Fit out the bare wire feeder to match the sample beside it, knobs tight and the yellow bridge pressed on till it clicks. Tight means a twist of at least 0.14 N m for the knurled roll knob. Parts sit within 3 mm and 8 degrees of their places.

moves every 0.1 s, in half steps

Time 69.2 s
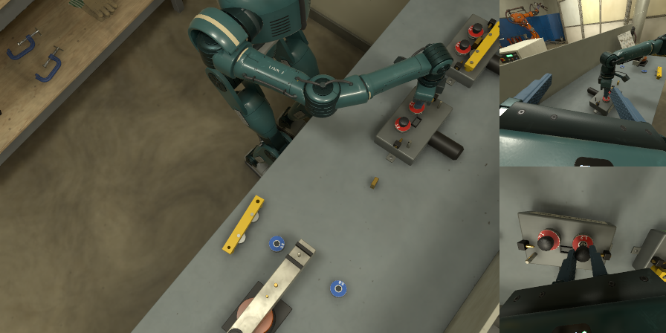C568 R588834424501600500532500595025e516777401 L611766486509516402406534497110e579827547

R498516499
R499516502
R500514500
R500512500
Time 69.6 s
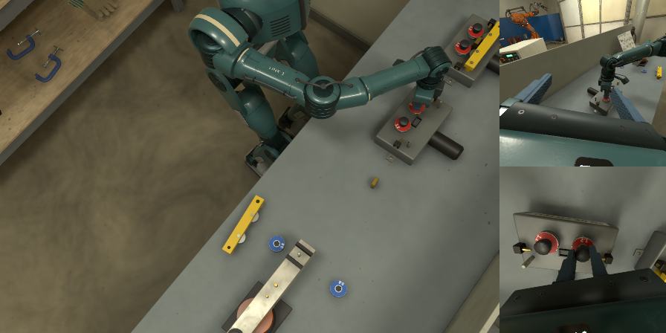C568 R587837424500600500532500595025e516779401 L611766486509516402406534497110e579827547

R500512500
hold
R501506498
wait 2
R501506498500512500500
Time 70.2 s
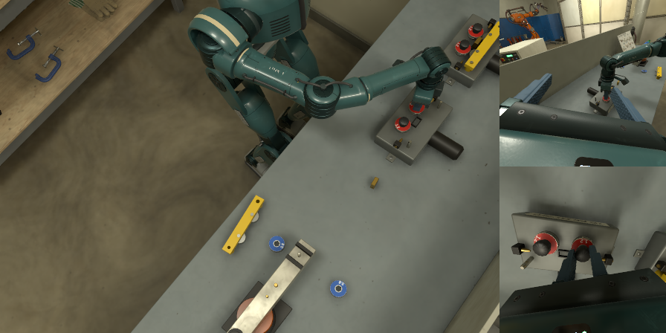C568 R587838424501600500532500595025e516779401 L610766486509516402406534497110e579827547

R501504498500530500500
R501504498500562500500
R501502498500594500500
R499502497500610500500
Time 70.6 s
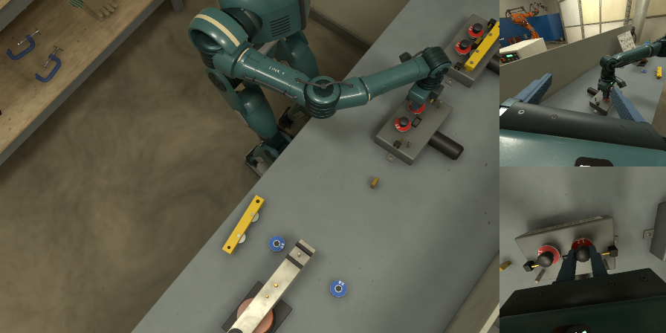C568 R588838424500600500570500571025e516779402 L610766486509516402406534497110e579827547

R499502497500614500500
R499502497500612500500
R499502497498612499500
R499502497498612499500
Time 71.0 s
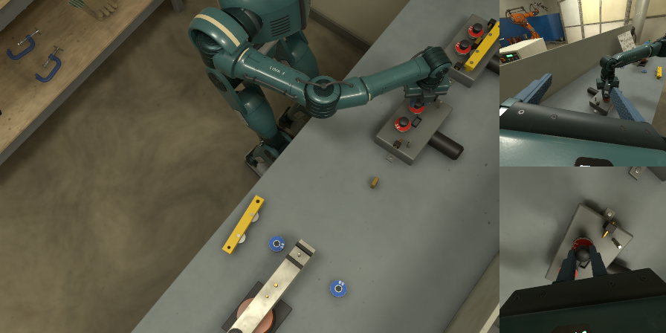C568 R588838424500600500600500493025e516779402 L611766486509516402406534497110e579827547

R499502497500612500500
R499502497500612500500
R498502499497612501500
R498502499497612501500
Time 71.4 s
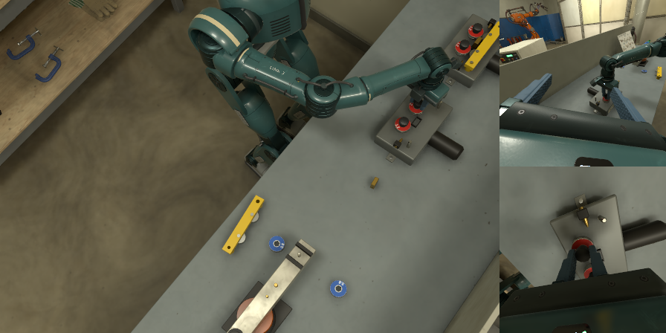C568 R588838424500600500560500420025e516779402 L611766486509516402406534497110e579827547

R498504499499612502500
R498504499499612502500
R498504499497612501500
R498504499497612501500e500492500
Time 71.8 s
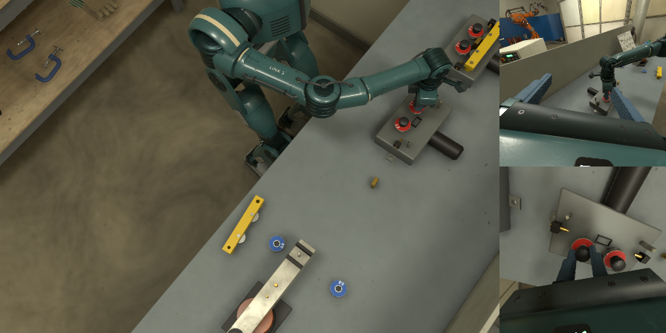C568 R588838424500600501478501402025e516779402 L610766486509516402406534497110e579827547

R498504499499610502500
R498504499499610502500
R498504499499612502500
R498504499499612502500
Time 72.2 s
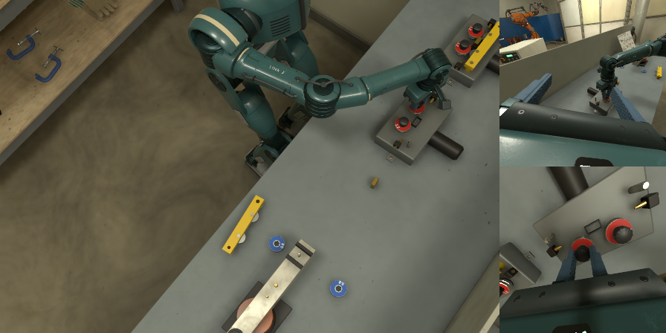C568 R588838424501600501412501452025e516778401 L610766486509516402406534497110e579827547

R500504500499612502500
R500504500499612502500
R500504500499612502500
R500504500501612503500
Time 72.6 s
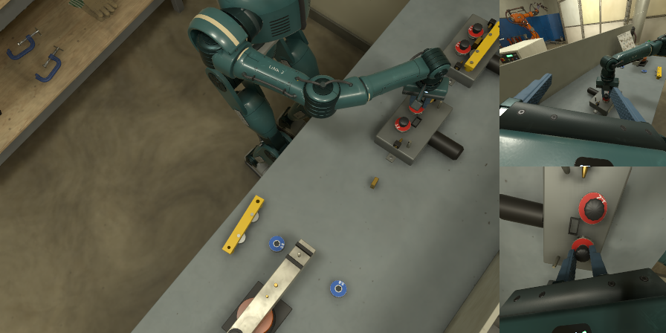C568 R588838424501600501403501525025e516777401 L610766486509516402406534497110e579827547

R500502500501604503500
R500498500501564503500
R500494500
hold
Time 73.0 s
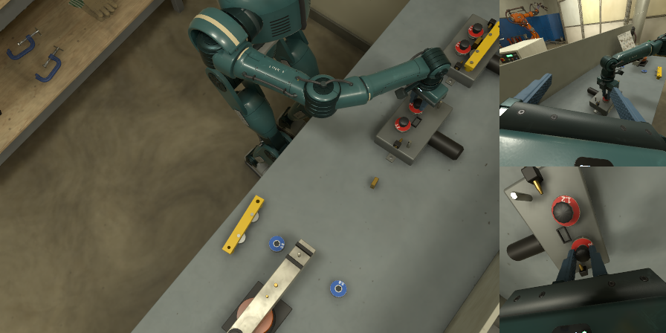C568 R588838424501600500435500576025e516777401 L611766486509516402406534497110e579827547

R500492500500500500500
hold
hold
R500494500500468500510
R500496500500430500507
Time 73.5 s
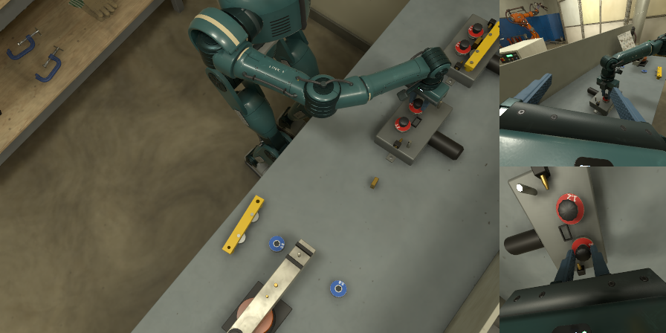C568 R588837424501600500423501563034e516777401 L611766486509516402406534497110e579827547

R500502500501406503500
R499508502501392503500
R499506502500384500500
R498502499501382498500
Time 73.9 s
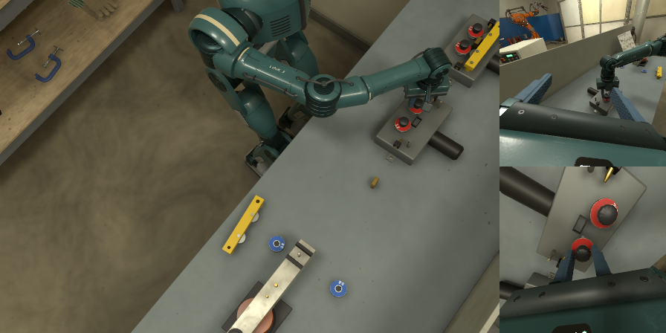C568 R588838424500600500401500485032e516778402 L611766486509516402406534497110e579827547

R500500500502382501500
R500500500500384500500
R499502502500384500500
R498500499500382500500
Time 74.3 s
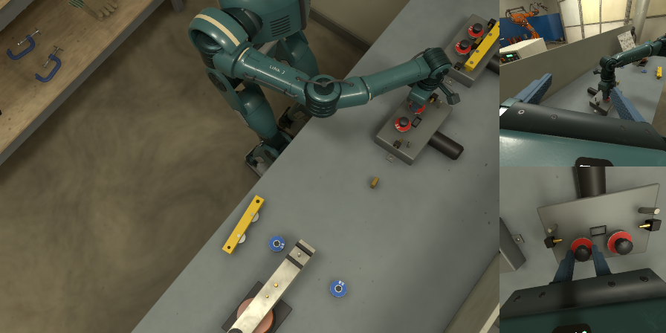C568 R587838424499600500450500414032e516778402 L611766486509516402406534497110e579827547

R500500500500382500500
R500500500500384500500
R500500500502384501500
R501500498502382501500
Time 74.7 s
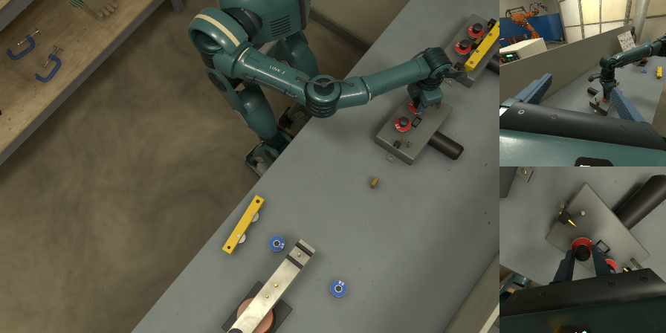C568 R587838424499600500536500407032e516778402 L611766486509516402406534497110e579827547

R500500500500382500500
R500500500500384500500
R500500500502384501500
R500500500502384501500
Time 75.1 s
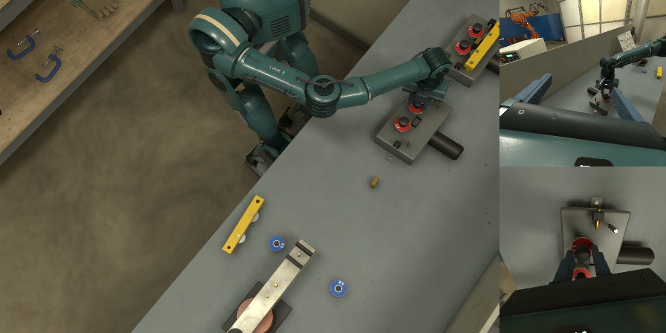C568 R587838424499600499595500470032e516779402 L611766486509516402406534497110e579827547

R502500501501382498500
R500500500501382498500
R500500500500384500500
R500500500500384500500
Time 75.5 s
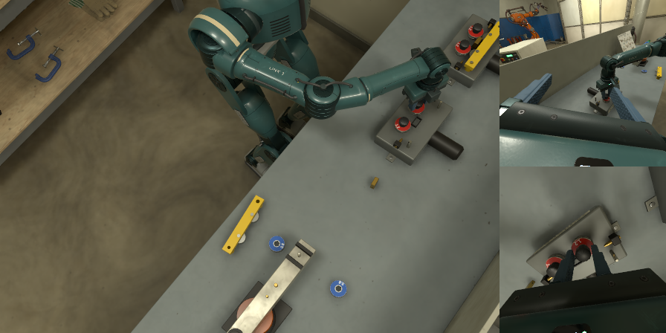C568 R588838424501600500583500556032e516779401 L611766486509516402406534497110e579827547

R500500500500384500500
R500500500500392500500
R500500500499432502500
R500500500499476502500
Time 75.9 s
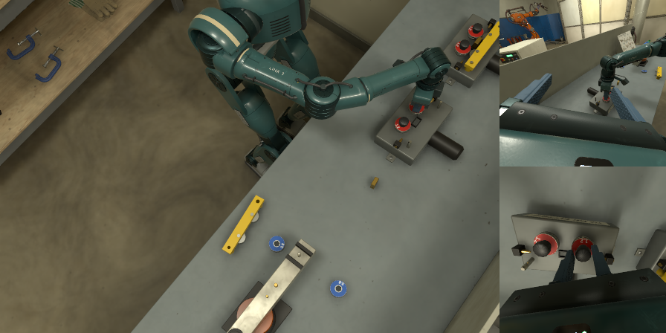C568 R588838424500600500533500594032e516779401 L611766486509516402406534497110e579827547

hold
hold
R500500500500534500485
R500500500500570500500
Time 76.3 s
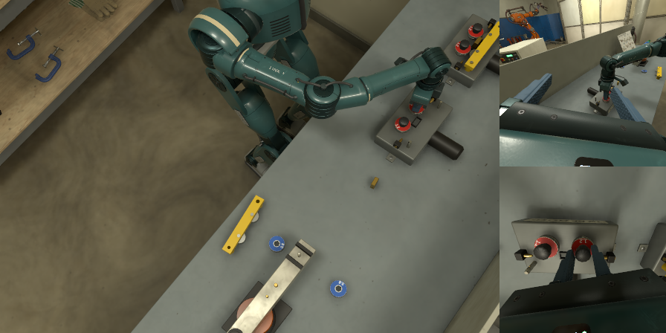C568 R588838424500600500549500587027e516779401 L611766486509516402406534497110e579827547

R500500500500594500500
R501500498500610500500
R501500498500616500500
R499500497498616499500
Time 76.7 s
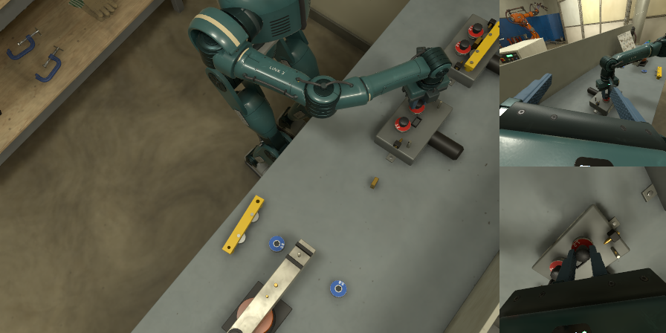C568 R588838424500600500597500522025e516779402 L611766486509516402406534497110e579827547

R499500497498618499500
R499500497500618500500
R499500497499618502500
R499500497497618501500
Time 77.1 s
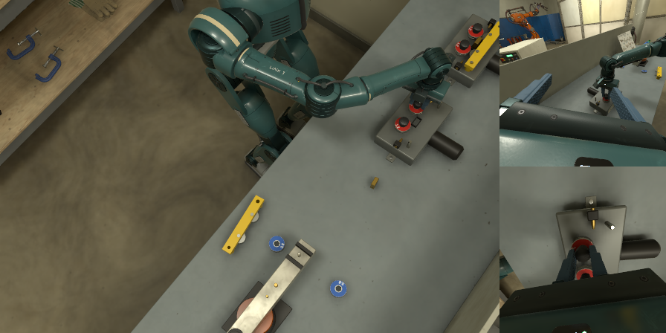C568 R588838424500600500578500437025e516779402 L611766486509516402406534497110e579827547

R498500499497616501500
R498500499499616502500
R498500499499618502500
R498500499497618501500
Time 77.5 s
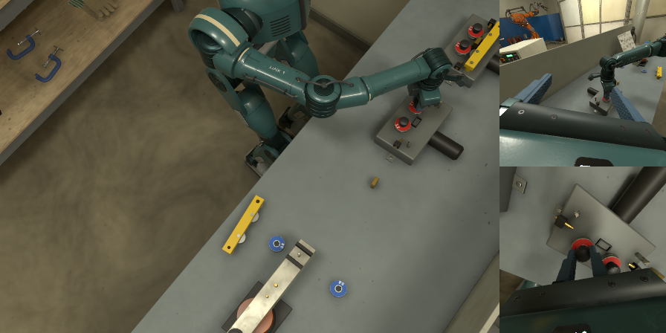C568 R588838424500600500500500400025e516779402 L611766486509516402406534497110e579827547

R498500499499616502500
R498500499499616502500
R498500499497618501500
R498500499499618502500
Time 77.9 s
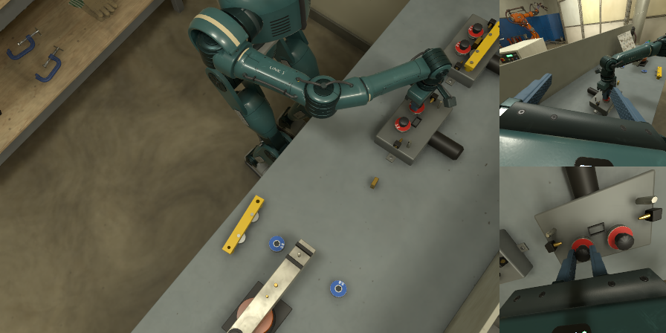C568 R588838424500600501422501438025e516778401 L611766486509516402406534497110e579827547

R498500499499616502500
R498500499499616502500
R498500499499618502500
R500500500499618502500
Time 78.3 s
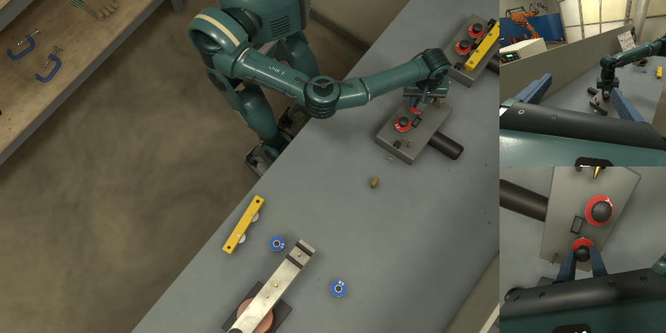C568 R588838424501600501402501522025e516778401 L611766486509516402406534497110e579827547

R500500500499618502500
R500500500499608502500
R500500500499566502500
R500500500499524502500
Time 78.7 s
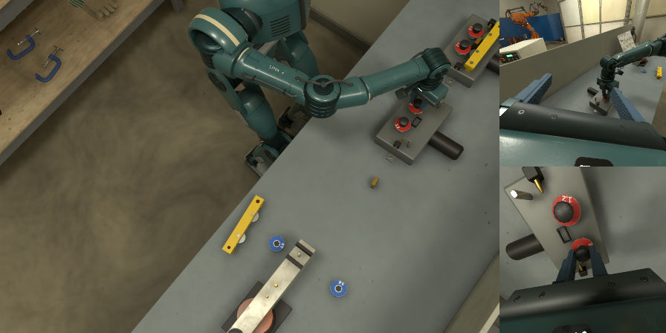C568 R588838424501600500433501574025e516778401 L611766486509516402406534497110e579827547

hold
hold
R500500500502488501510
R500500500502470501507
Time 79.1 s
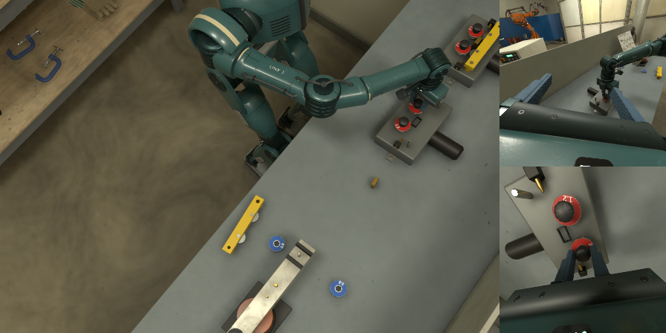C568 R588838424500600500430500571032e516778401 L611766486509516402406534497110e579827547

R500502500500436500500
R499502502500404500500
R500500500500392500500
R500500500500390500500
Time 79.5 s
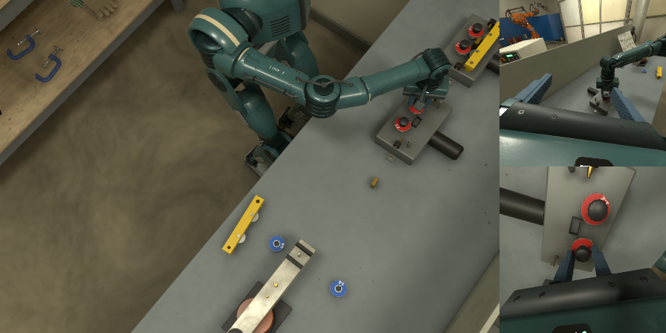C568 R588838424500600500400500508032e516778401 L611766486509516402406534497110e579827547

R500500500500388500500
R500500500500388500500
R500500500500388500500
R500500500502388501500
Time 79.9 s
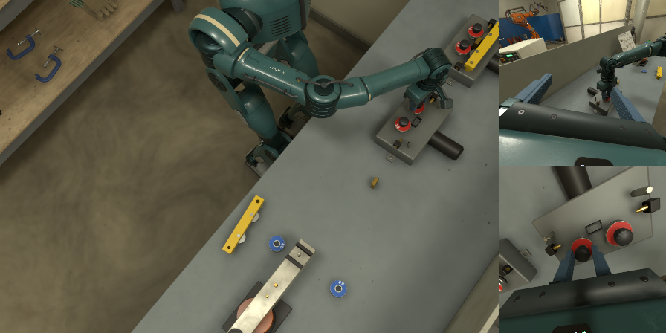C568 R588838424500600500429500430032e516779402 L611766486509516402406534497110e579827547

R500500500502390501500
R500500500500390500500
R500498500500388500500
R500498500500388500500
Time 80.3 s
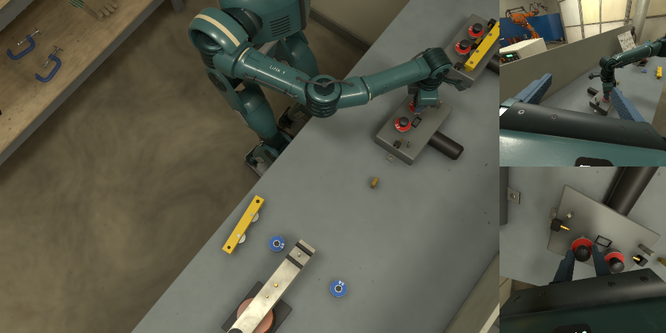C568 R587838424499600500506500400032e517779402 L611766486509516402406534497110e579827547

R500500500501388498500
R500500500503388499500
R500500500502390501500
R500500500500390500500
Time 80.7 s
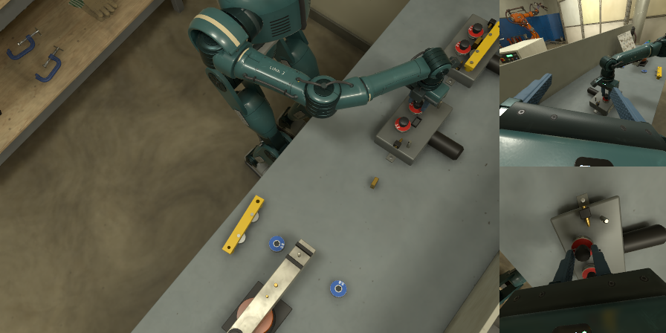C568 R588838424500600500579500439032e516779402 L611766486509516402406534497110e579827547

R500500500500388500500
R501500498500388500500
R500500500500388500500
R500500500500388500500
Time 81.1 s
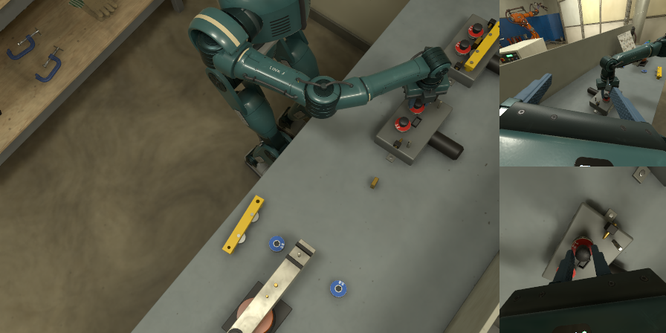C568 R588838424500600499598500520032e516779402 L611766486509516402406534497110e579827547

R500500500502390501500
R500500500502390501500
R500502500500388500500
R500502500500396500500
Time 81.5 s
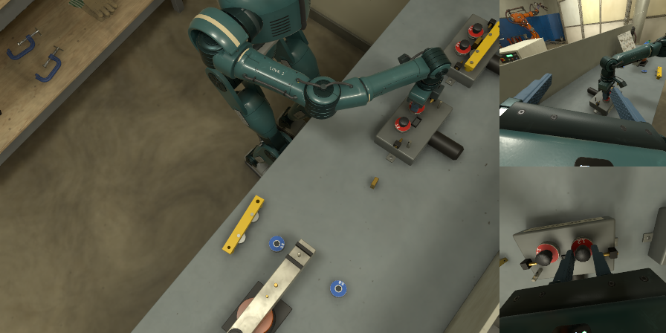C568 R588838424500600500550500587032e516779401 L611766486509516402406534497110e579827547

R500500500500436500500
R500500500500478500500
hold
hold
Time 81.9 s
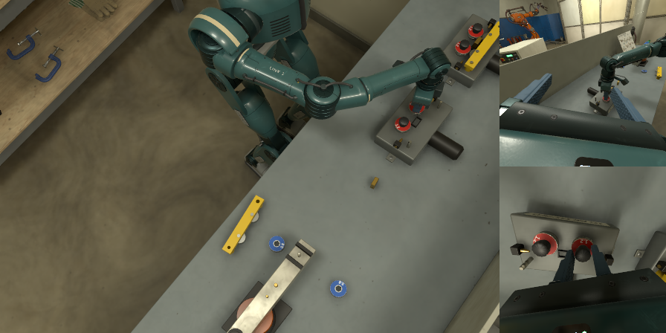C568 R588838424500600500533500595032e516779401 L611766486509516402406534497110e579827547

R500500500500534500485
R500500500500570500500
R500500500500594500500
R499500497500610500500
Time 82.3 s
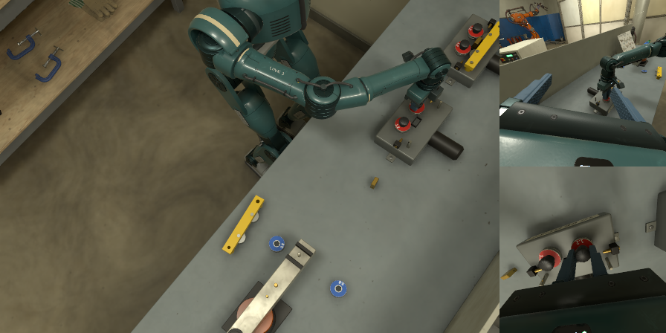C568 R588838424500600500578500562025e516779401 L611766486509516402406534497110e579827547

R499500497500616500500
R499500497497616501500
R499500497497618501500
R499500497500618500500
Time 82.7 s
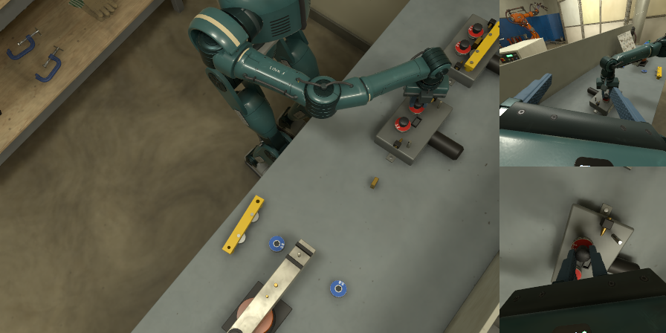C568 R588839424500600500598500478025e516779402 L611766486509516402406534497110e579827547

R498500499500618500500
R498500499499618502500
R498500499499616502500
R498500499499616502500
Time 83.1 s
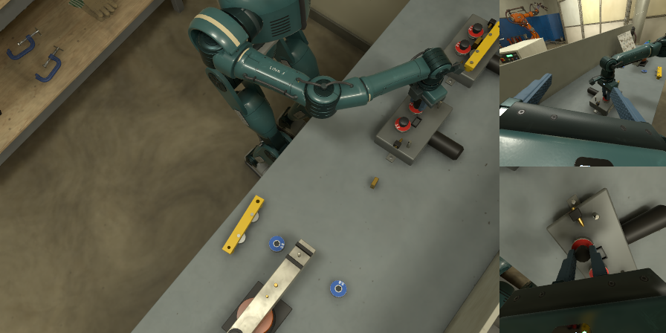C568 R588839424500600500544500410025e516779402 L611766486509516402406534497110e579827547

R498500499499618502500
R498500499499618502500
R498500499499616502500
R498500499499616502500
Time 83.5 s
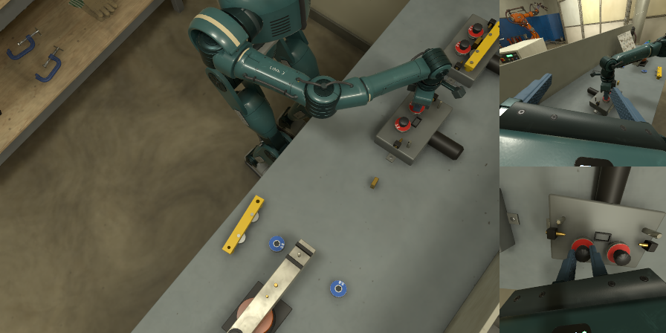C568 R588839424500600500457500410025e516779402 L611766486509516402406534497110e579827547

R498500499499618502500
R498500499499618502500
R498500499499616502500
R498500499499616502500
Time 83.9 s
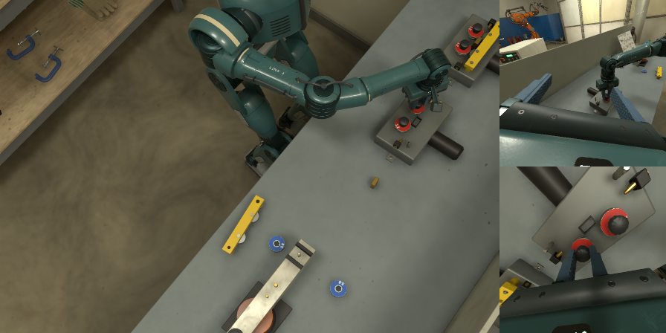C568 R588839424500600501406501466025e516779401 L611766486509516402406534497110e579827547

R498500499499618502500
R498500499499618502500e503492502
R500500500499618502500
R500500500499608502500
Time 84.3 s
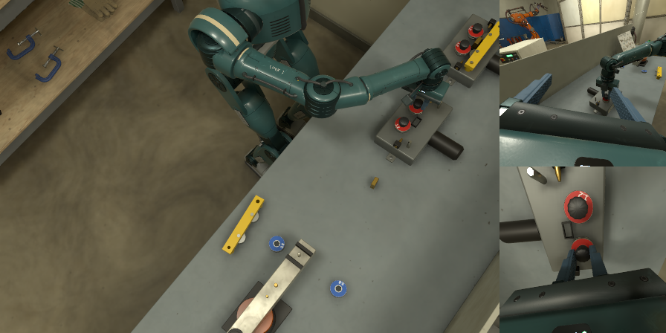C568 R588839424501600500421501561025e516778401 L610766486509516402406534497110e579827547

R500500500499566502500
R498500499500524500500
hold
hold
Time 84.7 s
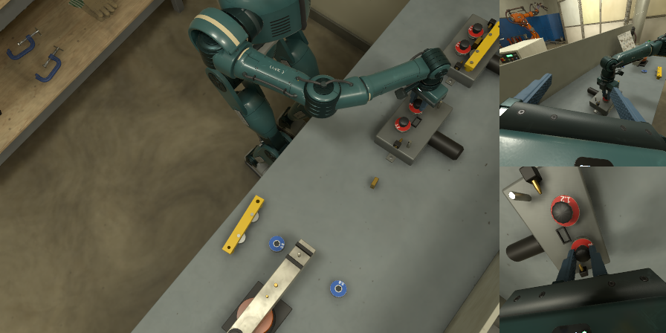C568 R588839424501600500435501576025e516777401 L611766486509516402406534497110e579827547

R500500500500488500510
R500500500501470503507
R500500500502436501500
R500500500500404500500
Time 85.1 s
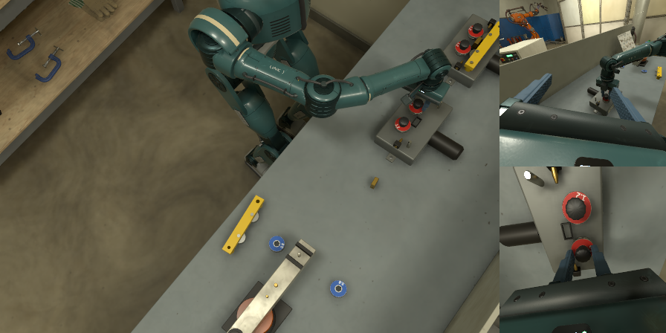C568 R588839424500600501412500548032e516778401 L611766486509516402406534497110e579827547

R500500500500392500500
R499500502500390500500
R499500502500388500500
R500500500502388501500
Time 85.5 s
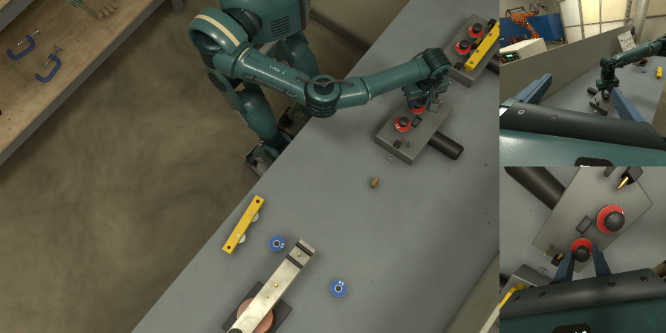C568 R587839424500600500406500466032e516778402 L611766486509516402406534497110e579827547

R500500500502388501500
R500500500501388498500
R500500500501388498500
R500500500500388500500
